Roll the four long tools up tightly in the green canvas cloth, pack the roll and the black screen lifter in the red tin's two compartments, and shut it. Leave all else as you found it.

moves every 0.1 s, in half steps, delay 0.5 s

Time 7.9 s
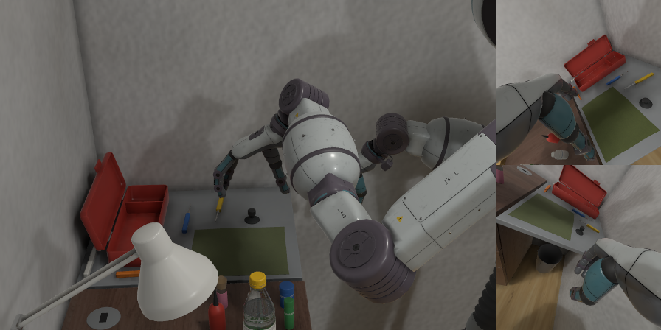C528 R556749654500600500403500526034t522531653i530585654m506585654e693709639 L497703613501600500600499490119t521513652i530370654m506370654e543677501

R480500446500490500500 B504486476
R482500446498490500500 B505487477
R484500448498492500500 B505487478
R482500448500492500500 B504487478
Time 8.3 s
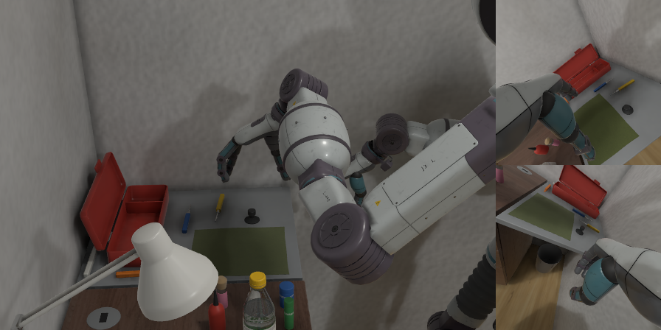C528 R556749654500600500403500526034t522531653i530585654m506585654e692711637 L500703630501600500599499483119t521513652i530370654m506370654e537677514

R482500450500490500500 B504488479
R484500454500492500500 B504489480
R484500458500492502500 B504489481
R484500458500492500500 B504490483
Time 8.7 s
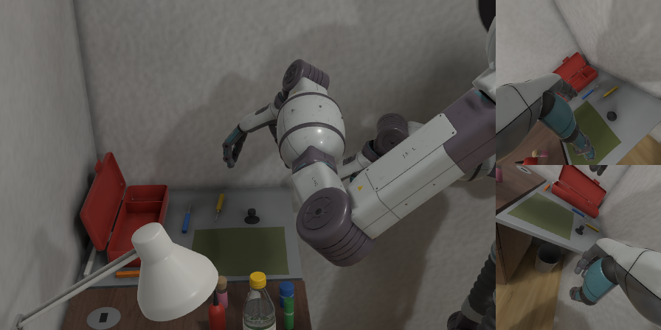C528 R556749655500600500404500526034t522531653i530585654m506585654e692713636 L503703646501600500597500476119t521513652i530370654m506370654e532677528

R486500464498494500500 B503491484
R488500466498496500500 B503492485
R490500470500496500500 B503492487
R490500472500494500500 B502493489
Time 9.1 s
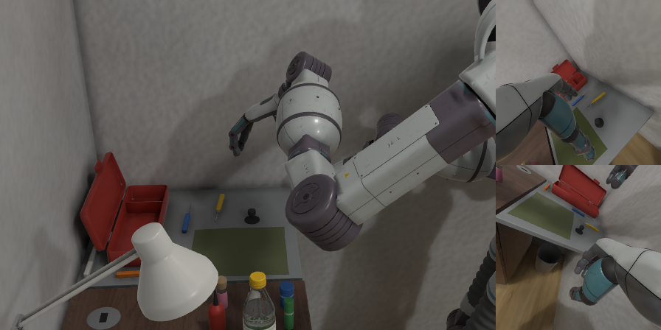C528 R556749655500600500404500526034t522531653i530585654m506585654e692714635 L507703660501600500595499470119t521513652i530370654m506370654e528677540

R492500476 B502494490
R494500482500496500500 B502495492
R494500484 B501496494
R496500490 B501498496
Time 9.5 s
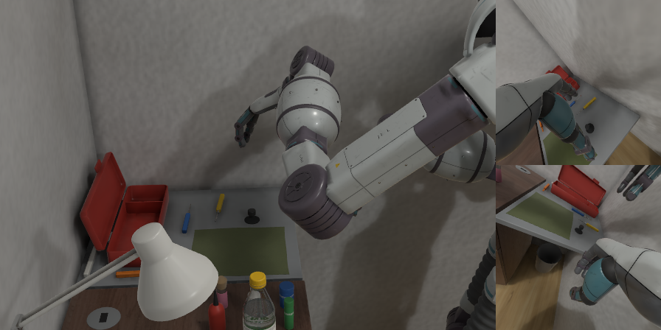C528 R556749655500600500404500527034t522531653i530585654m506585654e692715634 L511703671501600500594499465119t521513652i530370654m506370654e526677549

R498500494 B501499497
hold
R500500498
hold
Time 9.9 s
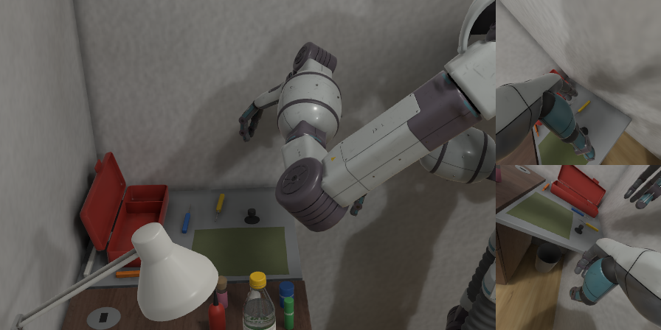C528 R556749655500600500403500526034t522531653i530585654m506585654e692715634 L513703676501600500593499463119t521513652i530370654m506370654e525677554

hold
hold
R500498500 L498502500
R500482500t500496500i500504500m500504500e500502528 L488514500500498500500t500497501i500503501m500504500
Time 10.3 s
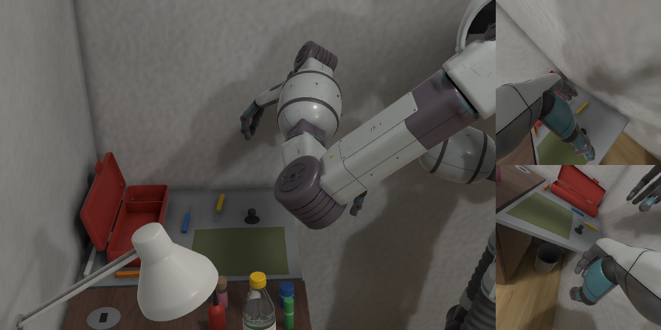C528 R556749655500600500404500527034t522531653i530585654m506585654e692715634 L513703677501600500593499462119t521513652i530370654m506370654e525677555

R500470500t500494500i500507500m500506500e500504552 L474528502500494500500t500493501i500507501m500507500
R498480500e502502552 L458546504500492500500t500490501i500510501m500510500
R498502498e504500542 L448558504500490500500t500490500i500510500m500510500
R496516498e508498546 L438564504500488502500t500490500i500509500m500510500
R500528498500498500500e510496552 L436572503500486502500t500490500i500509500m500511500
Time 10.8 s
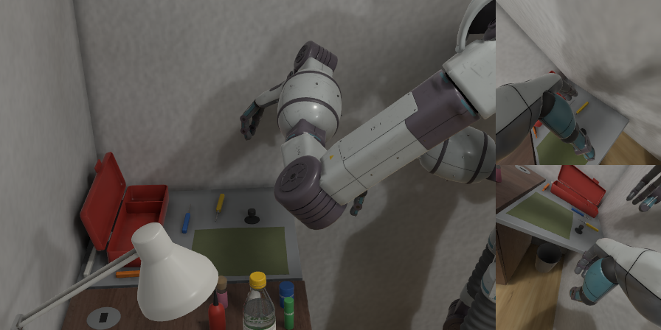C528 R556749655500600500404500527034t521531653i530585654m506585654e692715636 L513703677501600500593500462119t521513652i530371654m506370654e525677555

R500518500e508496538 L434570503502486502500t500490500i500510500m500511500
L434574503502488502500t500489500i500510500m500511500
L432570503502488502500t500489500i500510500m500510500
L434572501502486502500t500490500i500510500m500510500
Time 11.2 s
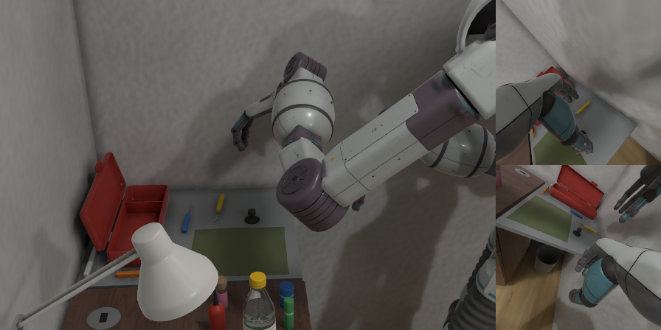C528 R556747654500600500404500527046t521525653i530592654m506591654e692715646 L501716678501600499595499470095t522500653i530385655m506384654e527679555

L438564504500488502500t500490500i500511500m500511500e506502524
L446552504500490502500t500491500i500511500m500511500e502498524
L454532504502492504500t500491500i500507500m500511500e500496518
L466520502502494504500t500491500i500506500m500505500
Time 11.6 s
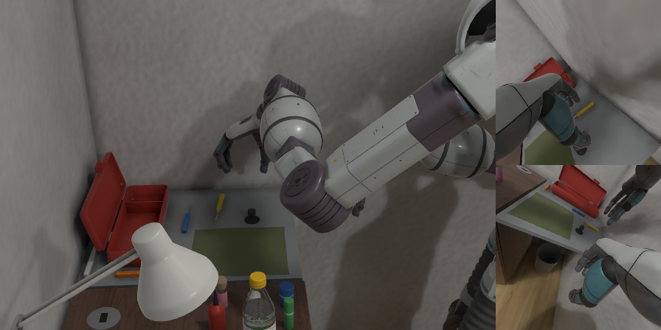C528 R556749655500600500403500526046t521525653i530592654m506591654e693715651 L489729679501600500598499478071t522488653i530396655m506397654e529681558

R500500500 L480506500t500497500i500505500m500503500
Lt500497500
L500502500500500500500t500497499i500504499m500503499
Lt500499500i500500499m500501500
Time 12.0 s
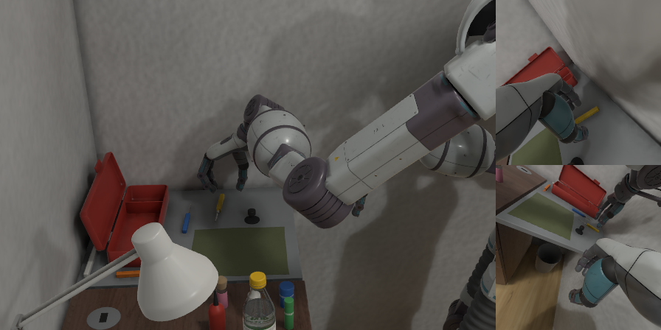C528 R556749654500600500403500526046t521525653i530592654m506591654e693715651 L476742680501600500599499487045t522476653i530410655m506410655e530681564

Lt500499500i500499500
L502502500
L504520500
L504540500500502500500
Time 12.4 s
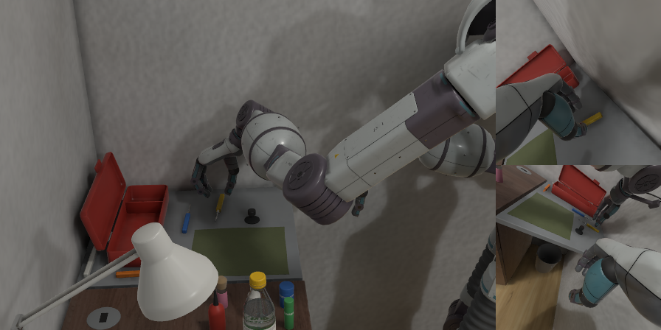C528 R556749654500600500403500526046t521525653i530592654m506591654e693715651 L473744680500600500599500489034t522470653i530416655m506415655e530680564

L504546502
L502536502
L500520502
hold
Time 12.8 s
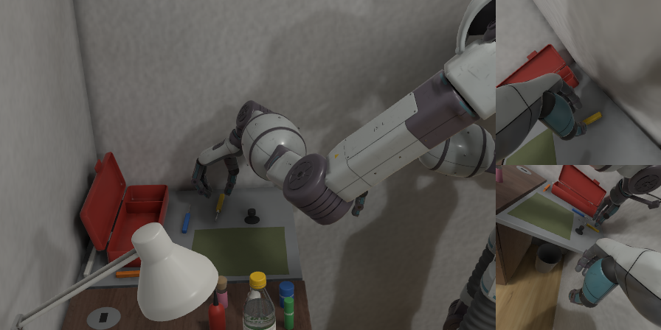C528 R556749654500600500403500526046t521525653i530592654m506591654e693715651 L473746680500600500599500489032t522468653i530415655m506416655e530681565

hold
Li500501500
Lt500499500i500502500m500502500
L500504498t500496500i500505500m500505500
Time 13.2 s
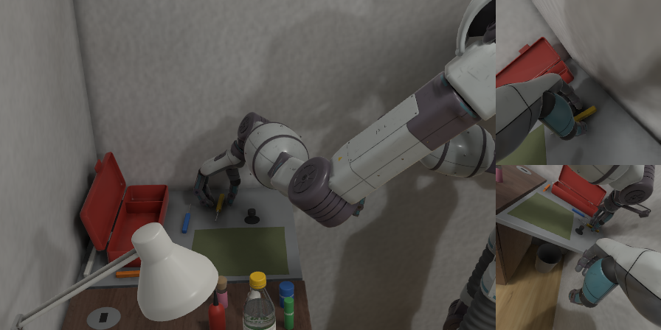C528 R556749654500600500403500526046t521525653i530592654m506591654e693715651 L473753681500600500599500488032t521468653i530415655m506416655e533683566

L500502498i500506500m500505500
Lt500495500i500506500m500505500
Lt500495500i500506500m500505500
Li500506500m500505500
Lt500495500i500507500m500505500
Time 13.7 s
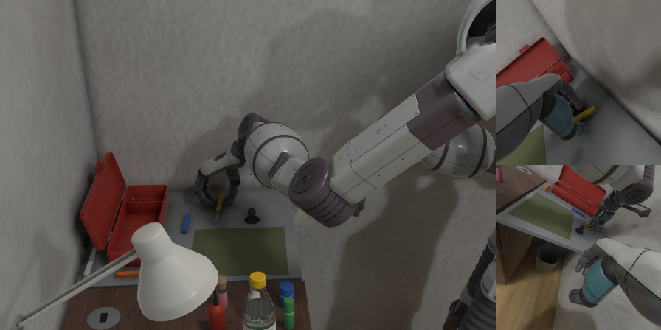C528 R556750654500600500403500526046t521525653i530592654m506591654e693715651 L473753681500600500599500488030t521468653i530416655m506418655e533683566

L500502498t500495500i500507500m500505500
Lt500495500i500505499
Lt500499500m500501500
Lt500495498i500505498m500501499
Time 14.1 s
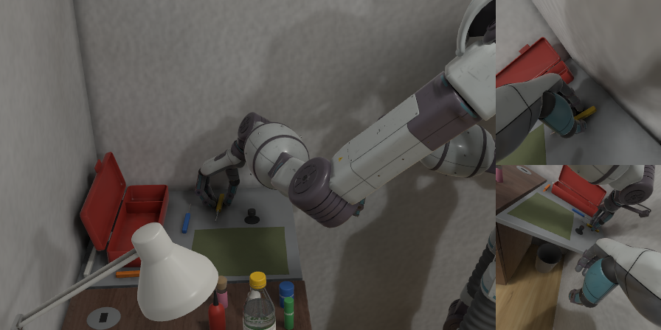C528 R556749654500600500403500526046t521525653i530592654m506591654e693715651 L473753680500600500599500488017t521462653i530425655m506426655e533683566

L500502500t501490497i500508497m500503498
L500498500t501487496i500510497m500504498
L500480500
L500460496m500504498e486488490
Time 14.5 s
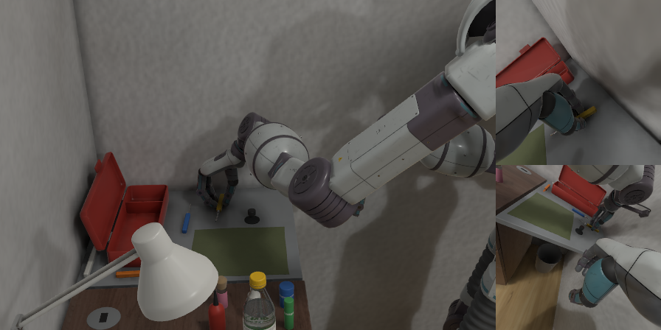C528 R556749654500600500403500526046t521525653i530592654m506591654e693715651 L473753680500600500599500488010t521459654i530429655m506428655e533683566

L502448482500498500500e482486474
L508452462e486494456
L515468432500496500500e495504430
L521484408500494500500e501510410
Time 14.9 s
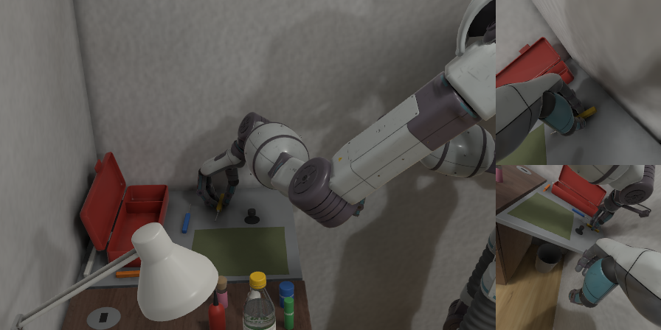C528 R556749655500600500403500526046t521525653i530592654m506591654e693715651 L473751680500600500599500488008t521458653i530430655m506429654e532683565

L523496392500492498500e507510398
L523502390498492498500e511508396
L523500390498494498500e513504398
L523504392498494498500e517500398
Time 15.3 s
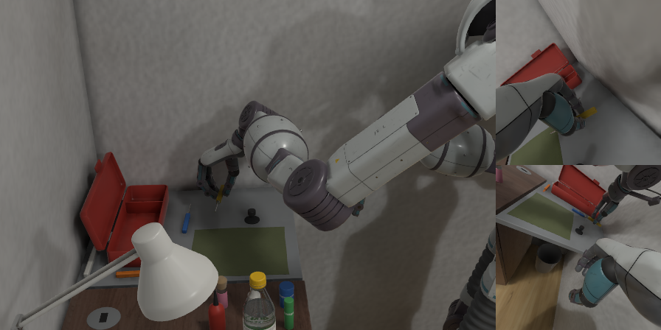C528 R556749655500600500403500526046t521525653i530592654m506591654e693715651 L475741672499600500599501490008t521458653i530430655m506429654e530682556

L521508398500494498500e519498406
L519512410500494498500e521496418
L517520430e518498440
L508518456498496498500e512498462
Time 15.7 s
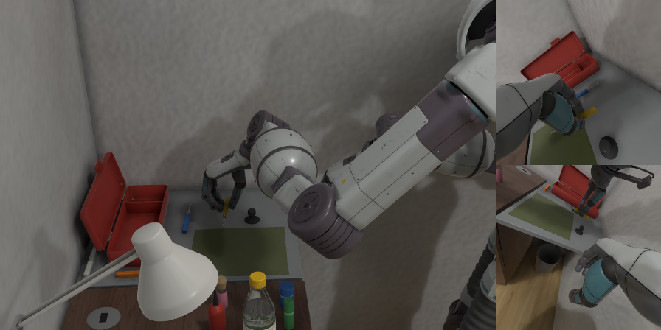C528 R556749654500600500403500526046t521525653i530592654m506591654e693715651 L480740649499600500600501495008t521458653i530430655m506429654e532684533

L504512480
hold
L500500500
hold
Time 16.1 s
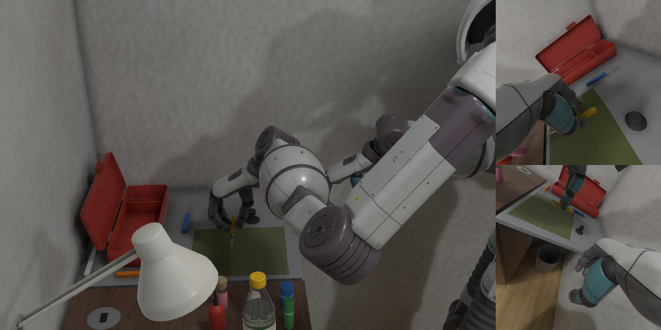C528 R556749654500600500403500526046t521525653i530592654m506591654e693715651 L484743630500600501600500499008t521458653i530430655m506429654e536683515

L500502498
L502514498
L502526498500502500500
L502528498
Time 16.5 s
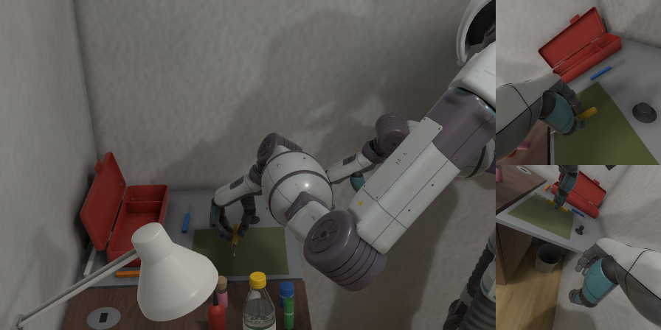C528 R556749655500600500403500526046t521525653i530592654m506591654e693715651 L484744627500600500600500500008t521458653i530430655m506429654e537683513

L500524498
L500522498
L500518498
L500510500
hold
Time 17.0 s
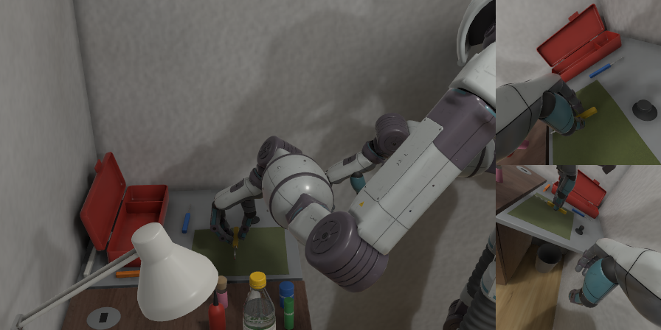C528 R556749654500600500403500526046t521525653i530592654m506591654e693715651 L484748627501600500600499499008t521458653i530430655m506429654e538684513

hold
hold
Lt501494498i500504498m500502499
L500498500t499500500i500501500m500501500
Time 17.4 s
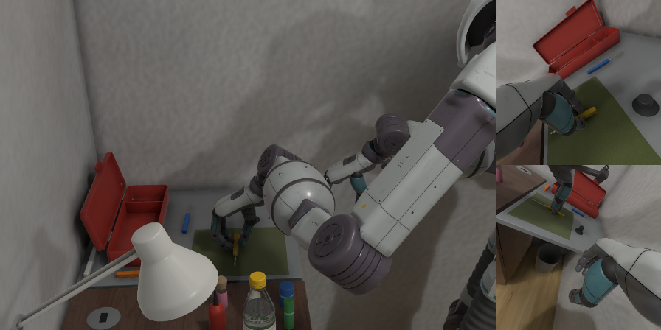C528 R556749654500600500403500526046t521525653i530592654m506591654e693715651 L484752626500600500600500499008t521458653i530430655m506429654e539685513

L500496500t500501500i500499500m500499500
hold
L500496500t500500499i500499500m500499500
L500492500t500501500i500499500m500498500
L500476500t500505500i500494500m500495500
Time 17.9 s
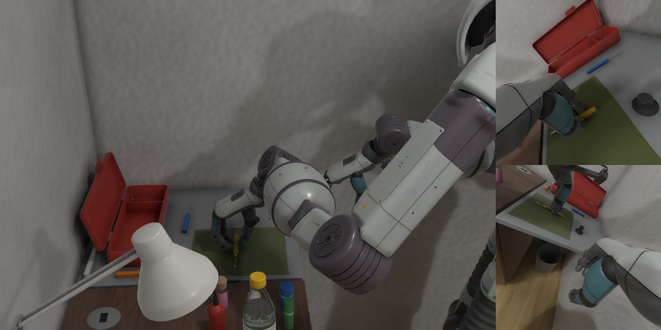C528 R556749654500600500403500526046t521525653i530592654m506591654e693715651 L484752626500600500600500499010t521459653i530430655m506429654e539685513

L498462504t500508500i500489499m500491500e486486498
L482458520t501510500i500487500m500489500e478484516
L462466540500502500500t501510500i500488500m500489500e474488538
L444480560500504500500t500511500i500489500m500489500e470492562
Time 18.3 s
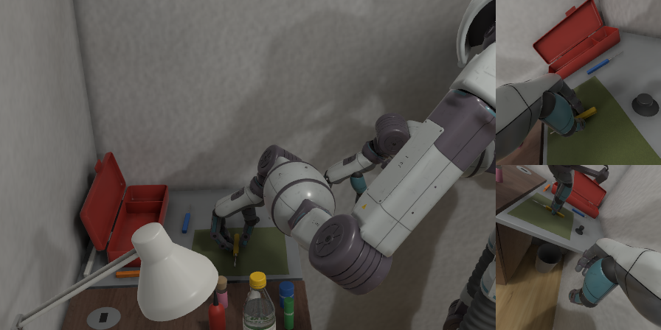C528 R556749654500600500403500526046t521525653i530592654m506591654e693715651 L484751626500600500600500499012t521461653i530428655m506427654e539685513

L429494571498504500500t500507500m500492500e469492580
L423498579500504500500t500503500e469490590
L423496579e471486590
L431500573500504502500e477486584
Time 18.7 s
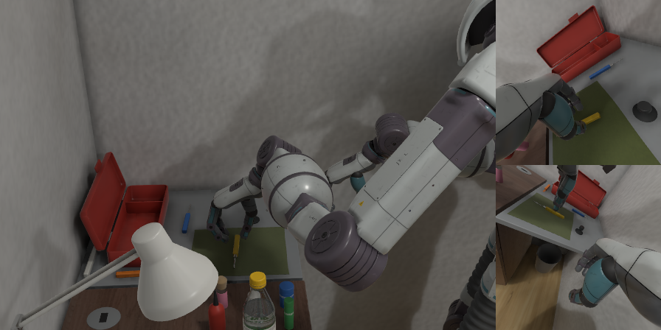C528 R556749654500600500403500526046t521525653i530592654m506591654e693715651 L482744629500600501600500499033t521470653i530416655m506417654e535682517

L437502566e481486576
L452508550502502502500e490488560
L468512532502502502500
L484506516
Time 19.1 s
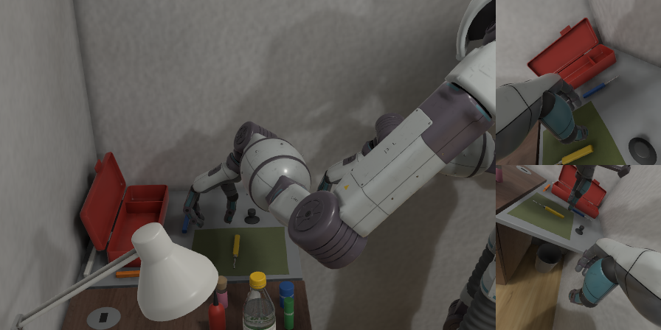C528 R556749655500600500403500526046t521525653i530592654m506591654e693715651 L467742645501600500600499496050t521478653i530407654m506407654e528680535

hold
hold
hold
L502522496
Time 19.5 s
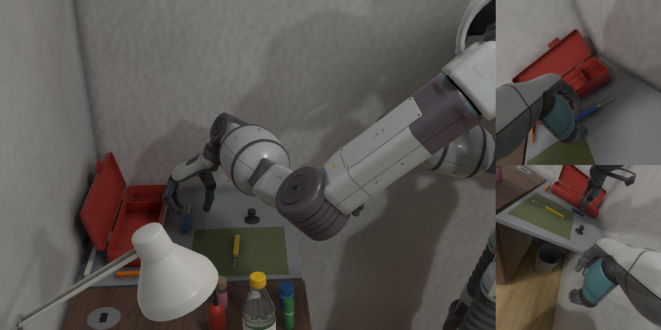C528 R556749655500600500403500526046t521525653i530592654m506591654e693715651 L455743658501600500600499494050t521478653i530407654m506407654e525677550

L504542494
L506548494
L502534498
L500520500
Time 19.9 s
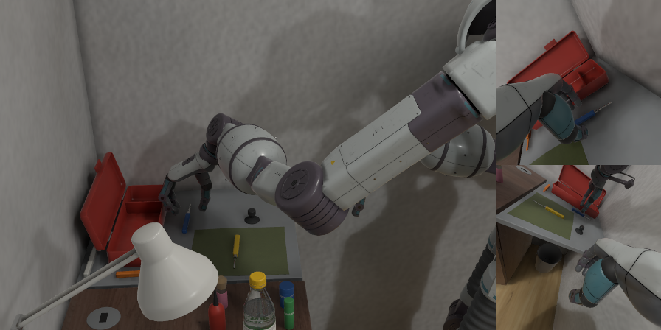C528 R556749654500600500403500526046t521525653i530592654m506591654e693715651 L454744659500600500600500494050t521478653i530407654m506407654e525677550

hold
hold
hold
L500502500t500498500i499501500m500501500
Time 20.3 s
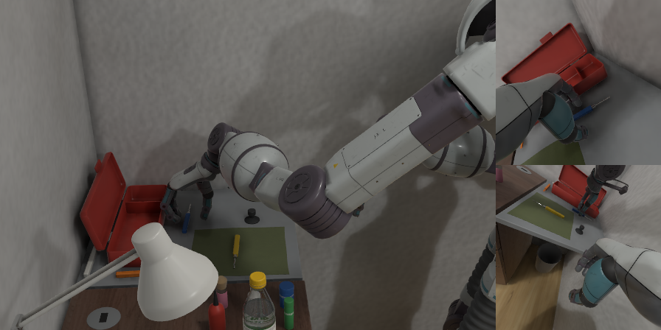C528 R556749654500600500403500526046t521525653i530592654m506591654e693715651 L454752658500600500600500494050t521478653i530407654m506407654e528680551

Lt500494500i500505500m500505500
L500500500
Li500505500m500505500
Lt500496500i500504500m500505500
Li500504500m500505500
